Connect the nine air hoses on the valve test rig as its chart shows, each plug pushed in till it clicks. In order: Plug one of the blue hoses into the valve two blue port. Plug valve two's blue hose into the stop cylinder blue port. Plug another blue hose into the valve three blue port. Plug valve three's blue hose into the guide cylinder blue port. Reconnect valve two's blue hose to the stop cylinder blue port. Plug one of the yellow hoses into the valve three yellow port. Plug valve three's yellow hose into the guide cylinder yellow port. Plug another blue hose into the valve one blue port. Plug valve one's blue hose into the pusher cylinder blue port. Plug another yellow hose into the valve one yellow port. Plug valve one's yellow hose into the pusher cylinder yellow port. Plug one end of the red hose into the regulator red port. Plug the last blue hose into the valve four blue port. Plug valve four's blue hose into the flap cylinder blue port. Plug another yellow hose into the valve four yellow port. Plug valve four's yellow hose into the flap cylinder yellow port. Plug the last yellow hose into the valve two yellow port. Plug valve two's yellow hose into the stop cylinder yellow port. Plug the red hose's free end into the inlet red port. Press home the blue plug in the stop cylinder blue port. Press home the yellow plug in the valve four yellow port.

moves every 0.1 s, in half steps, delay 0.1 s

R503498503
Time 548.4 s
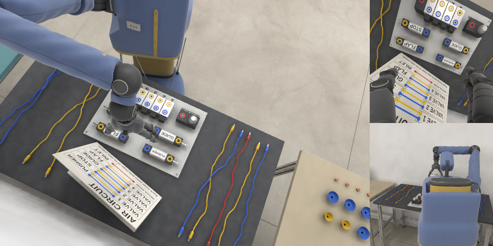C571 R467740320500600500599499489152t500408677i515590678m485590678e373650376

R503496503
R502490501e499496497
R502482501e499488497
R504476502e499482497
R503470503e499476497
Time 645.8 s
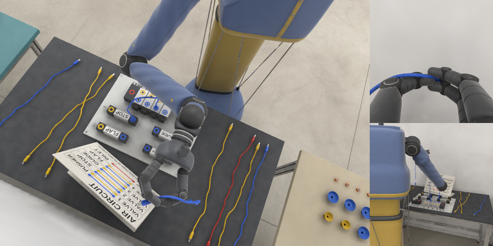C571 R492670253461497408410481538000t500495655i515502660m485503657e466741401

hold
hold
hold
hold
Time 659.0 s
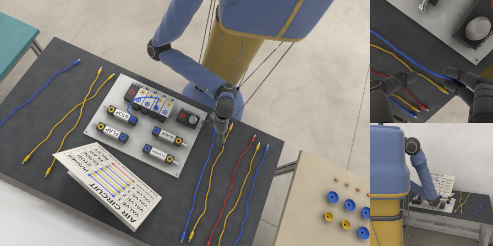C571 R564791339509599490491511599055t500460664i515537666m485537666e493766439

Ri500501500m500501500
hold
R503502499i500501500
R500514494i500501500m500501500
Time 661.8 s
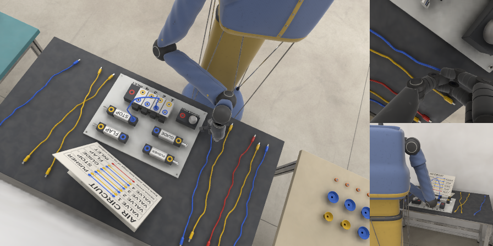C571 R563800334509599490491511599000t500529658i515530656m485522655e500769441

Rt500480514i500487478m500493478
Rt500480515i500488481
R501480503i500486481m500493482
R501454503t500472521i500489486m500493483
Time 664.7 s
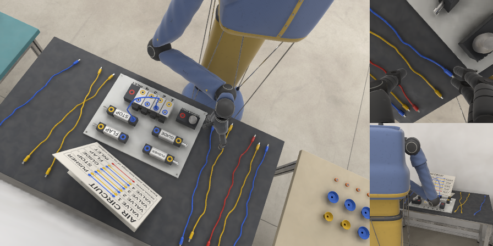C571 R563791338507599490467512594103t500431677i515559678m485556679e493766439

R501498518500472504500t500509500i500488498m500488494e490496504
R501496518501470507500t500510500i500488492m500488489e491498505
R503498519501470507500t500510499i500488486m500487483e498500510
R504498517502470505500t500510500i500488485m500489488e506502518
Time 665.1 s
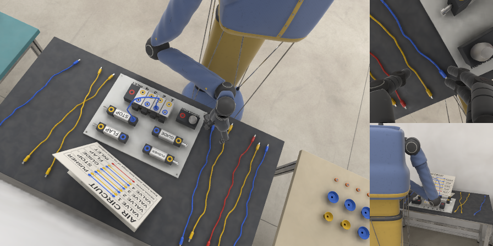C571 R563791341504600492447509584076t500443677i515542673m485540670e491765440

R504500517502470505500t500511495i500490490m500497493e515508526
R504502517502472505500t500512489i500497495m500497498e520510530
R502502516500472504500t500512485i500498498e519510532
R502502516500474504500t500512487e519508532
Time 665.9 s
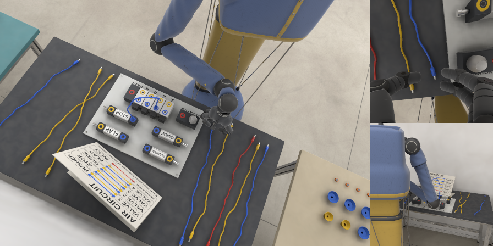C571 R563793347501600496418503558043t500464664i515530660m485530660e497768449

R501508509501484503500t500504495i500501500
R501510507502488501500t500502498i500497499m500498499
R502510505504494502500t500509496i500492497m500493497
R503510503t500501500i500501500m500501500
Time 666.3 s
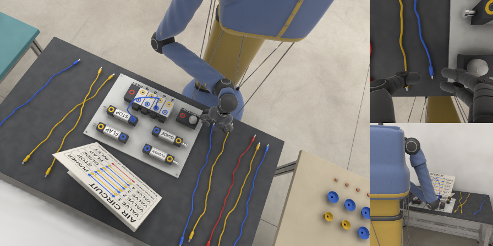C571 R563796349500600497413501549039t500467659i515529660m485529660e498768451

R501512503502498501500i500503501
R503514503503498499500
R504514502
R502514501503500499500
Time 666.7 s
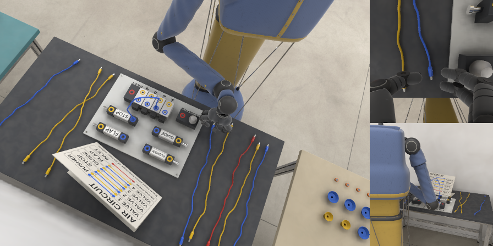C571 R563799349500600500412500548039t500468659i515530660m485530660e500769452

R502516501
R502510501
hold
R501498503500500500500
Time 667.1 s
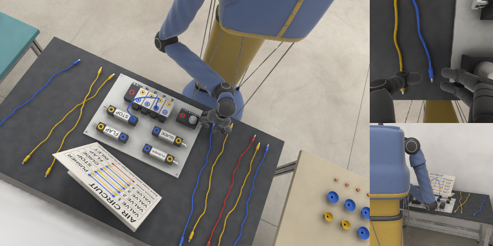C571 R563801349500600501412500548040t500468659i515530660m485531660e502770453

Rt500502500i500499500
Rm500498500
Rt500501500
Ri500499500
hold
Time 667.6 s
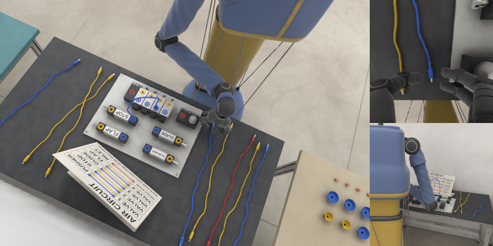C571 R563802349500600501412500548037t500470659i515529660m485529660e502770453

hold
R503512499500490500500t500504500i500495500m500495500
R503526497500480500500
R505532498500476500500t500504500i500495500
R505530498499478502500t500503500i500497500m500497501
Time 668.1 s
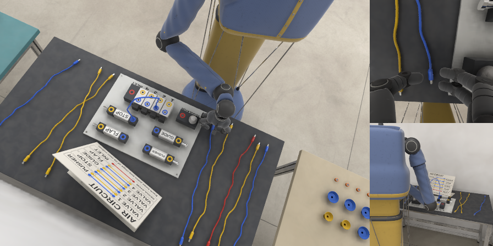C571 R563805349501600501408500540030t500473659i515525660m485525660e506771456

R503524499499486502500t500499499i500499499m500500501
R500520500t500501498i500497499m500497499
R501514503t500500499i500499500m500499500
R503510503498500499500t500503499i500497499m500497498
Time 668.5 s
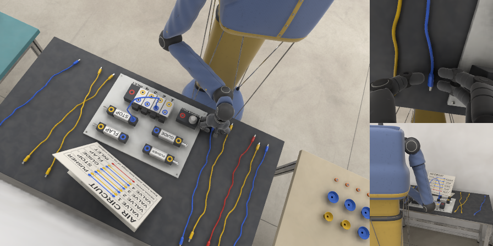C571 R563811348500600502405499532026t500474658i515522659m485523660e508771457

R504508502t500502501i500501501m500500501
hold
R502500501m500501501
hold
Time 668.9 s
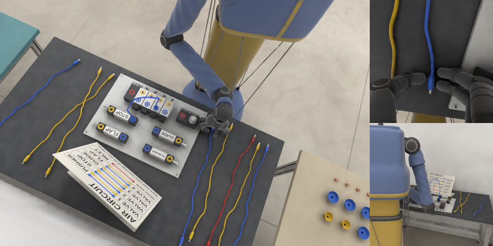C571 R563812348500600501405500532023t500476658i515522660m485522660e509771459

Rt500504500i500496500m500496500
Rt500505500i500495500m500495500
Rm500495500
Rt500503500i500495500m500495500
Rt500503500i500496500m500495500
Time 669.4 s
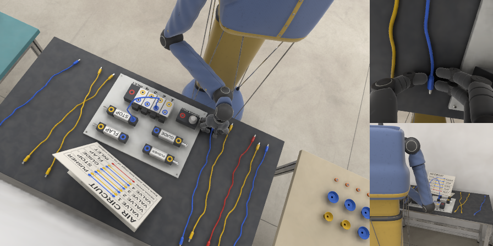C571 R563812348500600501405500532014t500481658i515517660m485517660e509771459

Rt500503500i500496500m500495500
Rt500499500i500496500m500501500
Ri500495500m500501500
Ri500495500
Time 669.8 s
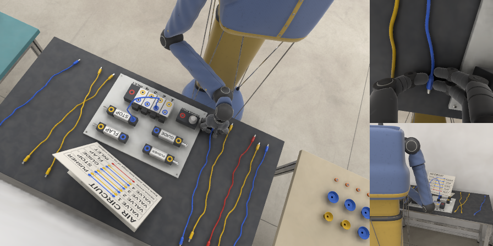C571 R563812348500600501405500532010t500482659i515513660m485515660e509771459

Ri500495500
Ri500495500
Ri500495500
Ri500495500
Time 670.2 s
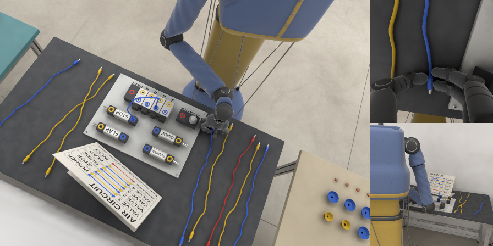C571 R563812348500600501405500532009t500480659i515509660m485515660e509771459

Ri500495500
Rt500503499i500499499m500499499
Rt500507498i500497498m500496499
Rt500509496i500495496m500494497
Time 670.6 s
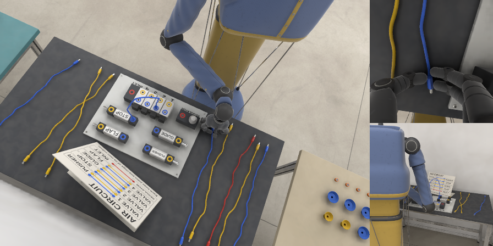C571 R563812348500600501405500532008t500480659i515507660m485515660e509771458

Rt500509495i500494496m500493497
Rt500509496
hold
Ri500493497
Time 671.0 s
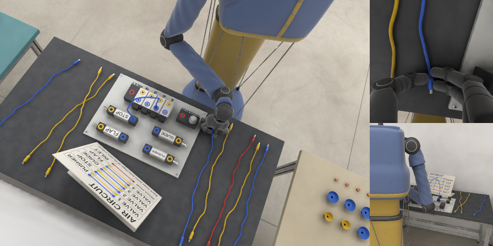C571 R563812348500600501405500532005t500483658i515507660m485515660e509771459

hold
hold
Rm500493497
Rt500506497i500495497m500494498
Rt500501499i500503499m500500499
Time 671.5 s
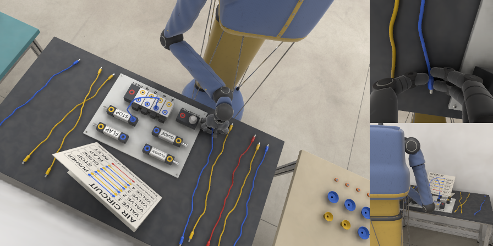C571 R563812348500600501405500532005t500483658i515507660m485515660e509771458

Rt500496501i500512500m500505500
Rt500495501i500513500m500506500
Rt500495501i500512500m500506500
Rt500495500i500509500
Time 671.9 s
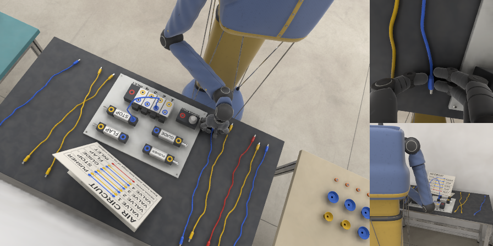C571 R563812348500600501405500532016t500480658i515517660m485519660e509771459

Ri500506500m500501500
hold
R502500501t500499501i500502501
R502502501t500502501i500503501
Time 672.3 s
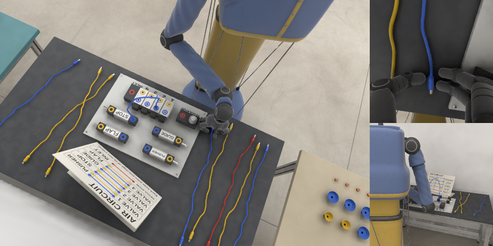C571 R563812348500600501405500532024t500476658i515524659m485521660e509771459

Rt500506501i500497501m500496501
Rt500505500
Rt500504500i500496500m500495500
Rt500503500i500495500m500495500
Rm500495500
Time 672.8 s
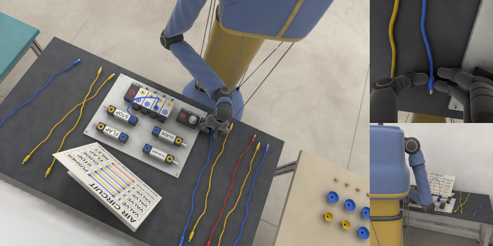C571 R563812348500600501405500532014t500482658i515520659m485516660e509771458

Rt500497500i500496500m500501500
Ri500496500m500502500
Ri500496501
Ri500496501
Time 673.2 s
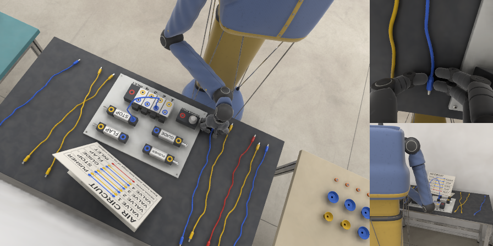C571 R563812348500600501405500532013t500480658i515515659m485516659e509771459

Ri500496501
Ri500496501
Rt500500501i500496501
Ri500496501
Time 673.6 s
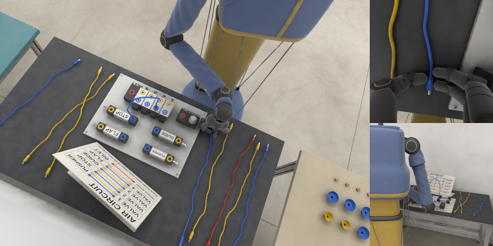C571 R563812348500600501405500532011t500479658i515511659m485516659e509771459

Ri500496501
Ri500496501
Ri500496501
Ri500495500
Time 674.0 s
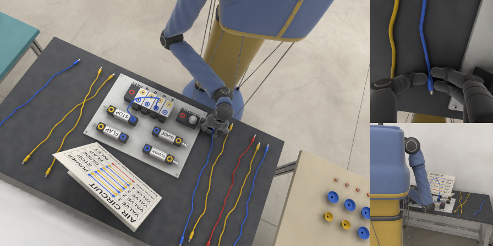C571 R563812348500600501405500532009t500480658i515507660m485517660e509771459

Rt500503500i500499500m500499500
Rt500506498i500498498m500497499
Rt500509496i500496497m500494497
Rt500509496i500495497m500493497
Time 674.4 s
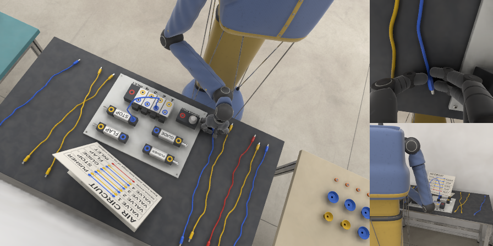C571 R563812348500600501405500532007t500482658i515506659m485516659e509771459

hold
Rm500494498
Ri500494498
hold
R501498503t500512494i500490495m500490496
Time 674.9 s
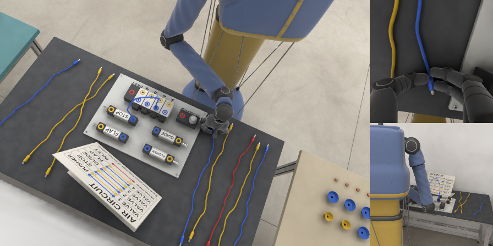C571 R563812348500600501405500532005t500483658i515506659m485516659e509771459

R501494503t500516490i500487492m500486493
R503488503t500517490i500487492m500485493
R504480502t500513493i500489494m500488495
R500466494t500509496i500492496m500491497
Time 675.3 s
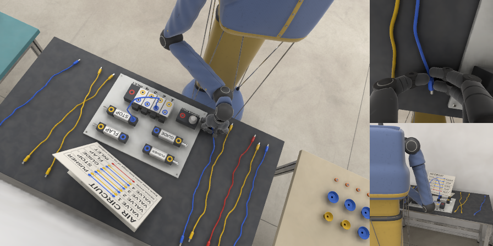C571 R563810348500600501405500532003t500485657i515505659m485515659e508771458

R494450482t500507497i500494497m500493497
R480432474493502501500t500508496i500492496m500492497
R464418472482504506500i500493496
R449416481473506508500t500509496i500492495
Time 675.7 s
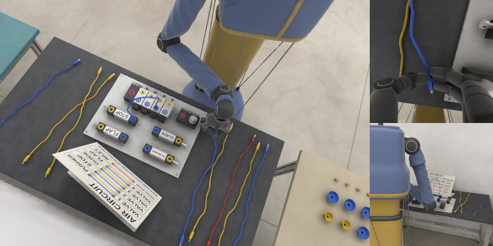C571 R559798343498600495406500533004t500484658i515506661m485515660e501769452

R439420490466506508500t500511494i500490493m500490495
R435430501463506506500t500512493i500488492m500488494
R432436506462506508500t500514492i500487491m500487493e392444554
R432444512462504508500t500515492i500486491m500485493e390434564
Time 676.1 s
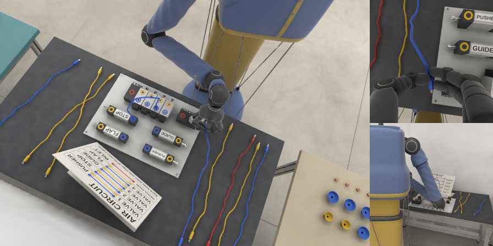C571 R545783342492595471407504537003t500485657i515505661m485515660e480760458

R427450513460502507500t500516491i500485490m500484492e391424578
R444464513468500504500e423438574
R466478509480500502500t500516491e456460553
R484490506488500502500i500485490
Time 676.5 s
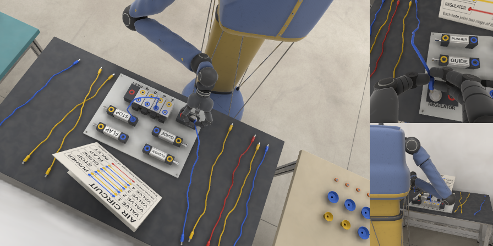C571 R533775343490587451407509536002t500486657i515505661m485515661e463747470

R489492506490500502500
R491492507492500503500t500514492i500486491m500485492
R489490506492498503500t500513493i500487492m500486493
R489490506491498501500t500510495i500490494m500489495
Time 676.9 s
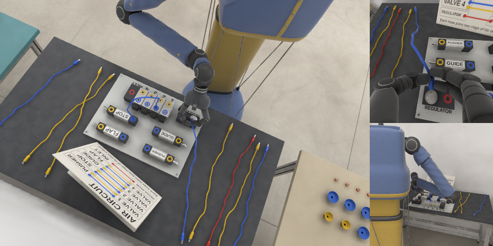C571 R529774344488584446407509535002t500486657i515505661m485515661e457742473

R500488506492498499500t500509496e564534568
R503486503489500500500t500511494i500489493m500489494e598548582
R494490504490500502500t500510495i500489493m500489495e631556596
R478494510491502505500t500509495i500490493m500490495e620538601
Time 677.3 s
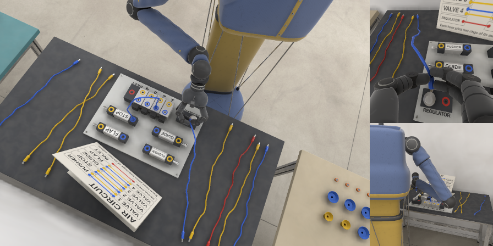C571 R528772344490580441406512533002t500486658i515505662m485515661e476752489

R471490507491504507500t500510494i500489492m500489494e520484576
R475492507490502504500t500512493i500487491m500487493e430440548
R485496511491498501500t500514492i500486490m500486492e412430534
R490496513489496500500t500515491i500484489m500484491e443446537
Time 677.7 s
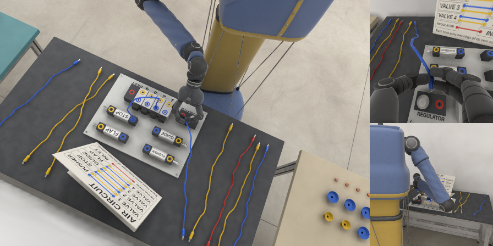C571 R521770345487577437406512533002t500486657i515505662m485515661e473745500

R493494512489498500500t500516491e467462536
R493490510488498502500t500515492i500485490m500485492e472464531
R488490508490498502500t500513493i500487491m500487493e470460531
R480492511488498502500t500511494i500488492m500488494e461450536
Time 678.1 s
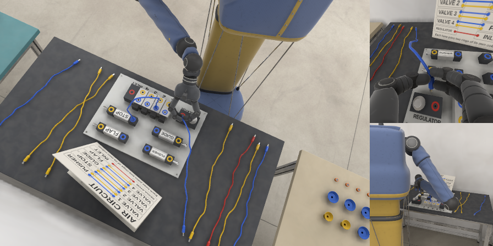C571 R519769347488572432406513530001t500486657i515505662m485515661e470740506

R461488516480496502500t500508497i500491494m500490496e442420556
R443484522472492504500e427390571
R435482527470488505500t500508496i500490493m500490495
R436486529470488505500t500511495i500488492m500488494
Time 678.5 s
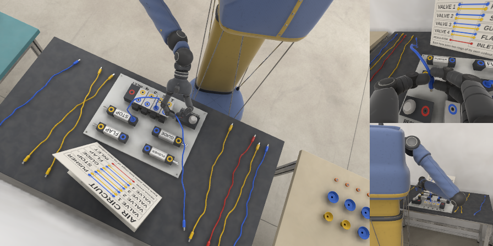C571 R507766351491560420404516523002t500486658i515506663m485515661e457720519

R436488529470488505500t500512493i500486490m500487492
R432494532470486505500t500514492i500485490m500485492
R430498533468484504500t500516491i500483489m500484491e500414572
R422508541466484503500t500516490i500483488m500483490e522432577
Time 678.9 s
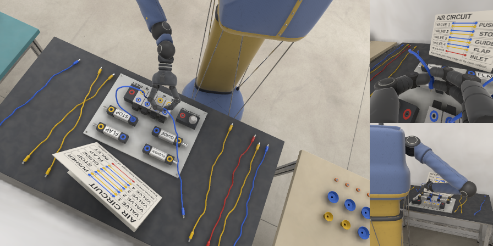C571 R494764357499542409402517509001t500486657i515505662m485515661e450699531

R415520551466484503500
R421538560470484500500t500516490
R435560562477488499500
R461568555485494500500
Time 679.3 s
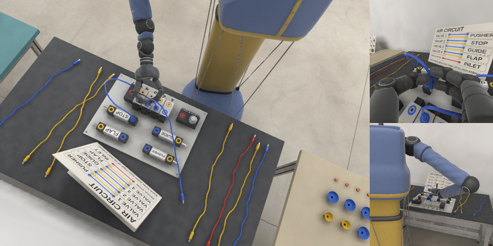C571 R478771368509523403402517495001t500487657i515505662m485515661e453689541

R488568543t500515491m500484491e527524513
R505556528t500514492i500486490m500485492
R508542516t500511494i500488492m500488493
R508526508t500509496i500490494m500490495
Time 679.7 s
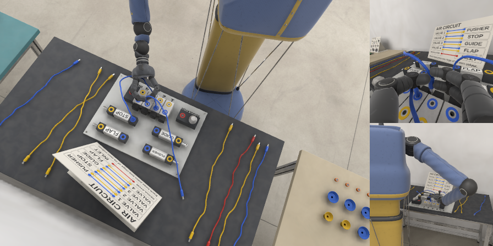C571 R477783376510519402402517493001t500486657i515505662m485515661e458694543

Rt500510495i500489493m500488494
Rt500512493i500487491m500486493
Rt500514492i500486490m500485492
Rt500516491i500484489m500484491
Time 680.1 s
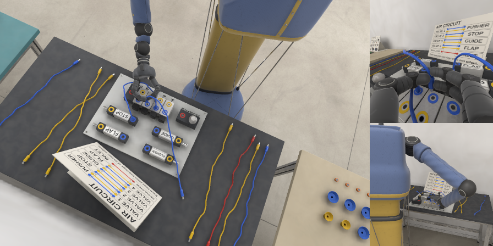C571 R477784376510520402402517493001t500486657i515505662m485515661e459695543

Rt500516490i500484488m500483490
hold
R503502497501500503500
R505508498503500512500
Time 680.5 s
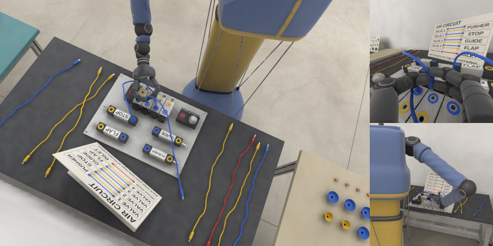C571 R478785376510520403402516493001t500487657i515505662m485515661e459695543

R508512497507500520500t500514492i500485490m500484492
R508514497509502525500t500513493i500487491m500486492
R508512497508502523500t500511494i500488492m500487493
R505508498505500515500t500513493i500487491m500486492
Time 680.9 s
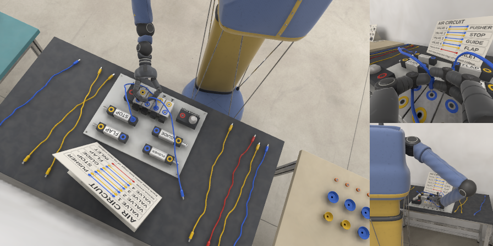C571 R479787376506526404400501494001t500487657i515505662m485515661e459695543

Rt500514492i500485490m500484492
Rt500516490i500484488m500483490
hold
hold
R502506496499502497500
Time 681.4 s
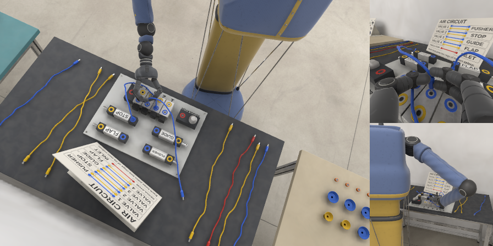C571 R479788376506527404400499494001t500487657i515505662m485515661e458695543

R502514496e502512494
R501516498
R499512497500500500500
R500510496
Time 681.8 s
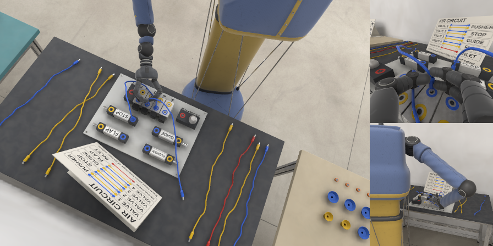C571 R479790376506526404400501494001t500487657i515504662m485515661e459696542

R500510496
R502512496
R500514496
hold
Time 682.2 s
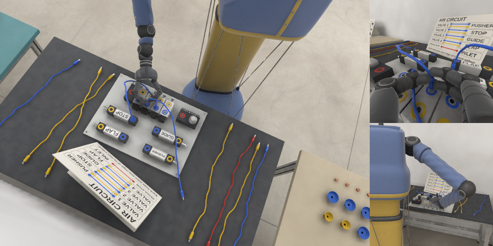C571 R479791376506526404400501494001t500487657i515505662m485515661e459697542

hold
hold
Rt500514492i500487490m500485492
Rt500505496i500499494m500493495
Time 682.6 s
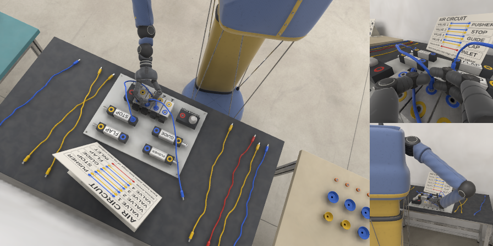C571 R479792376506526404400501494001t500487657i515505662m485515661e459697541

Rt500494501i500512497m500503498
Rt500491502i500515498m500507499
Rt500490503i500514499m500508500
Rt500492502i500509500
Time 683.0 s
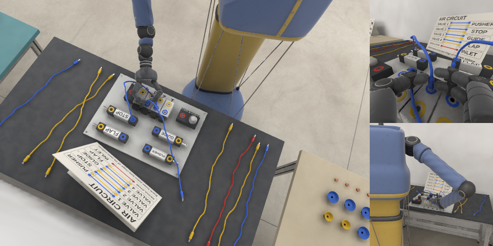C571 R478792376506527404400501494019t500478658i515519660m485520659e459698541

Ri500503500m500502500
Rt500497501m500500501
R503502499495500502500
R501504498484498502500t500499500
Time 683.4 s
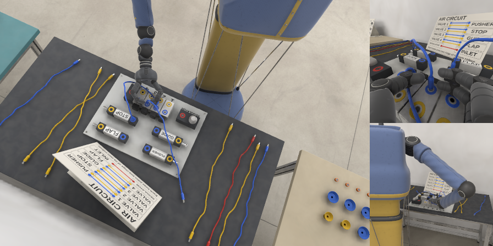C571 R478792376506525403400501494026t500474659i515522660m485522660e460698542

R501506498478498501500t500501500m500499500
R499506497474498500500
R499506497480498500500
Rt500501501
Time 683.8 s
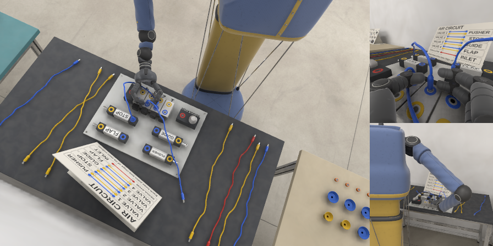C571 R478793375508510401400500492025t500475659i515522660m485522660e466706542

R501502498497500503500t500502500
hold
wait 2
Rt500505500i500496501m500495500
hold
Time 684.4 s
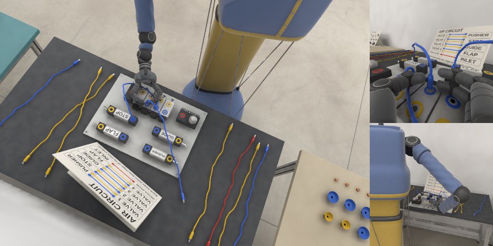C571 R478793375508509401400500492023t500477659i515522660m485521660e466707542

Ri500495501m500495500
Rt500504500i500495500m500495500
Rt500504499i500494499m500495499
Rt500499499i500494499m500495500
